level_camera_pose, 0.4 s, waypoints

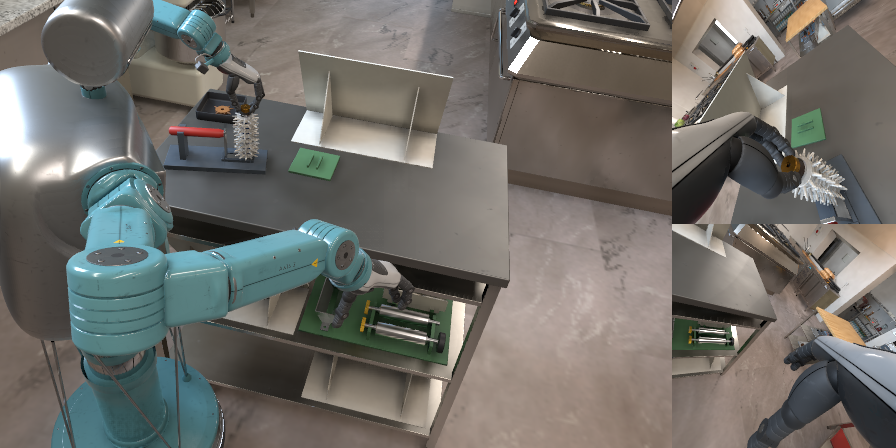R 117 707 601, 0 100 0, 88 0 47, 96, tips 15 -12 123, 21 106 124, 4 106 125. L -170 725 1267, -1 100 0, -96 0 -27, 18, tips 15 -31 124, 24 -64 125, 6 -62 124. Base. Camera 904, 6 66 75, 100 -9 0
R529677400500600500588500547096t500500500i500500500m500500500 L457681567499600500404500473018t500500500i500500500m500500500 B500500500

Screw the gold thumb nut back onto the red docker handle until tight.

L458681567500600501410499544003t500490497i499506498m500504499
